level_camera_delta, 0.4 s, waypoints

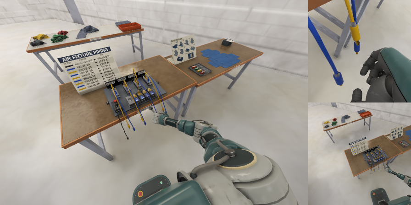R 66 823 477, -15 98 13, 78 3 63, 15, tips 17 25 106, 17 68 108, 6 43 74, -10 40 66, -22 39 60. Base. Head -23 50. Camera 1562, 0 77 63, 100 0 0

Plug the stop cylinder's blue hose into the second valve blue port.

R478516524500500500501t500500500i500500500m500500500r500501500l500500499 B500500501 E500499
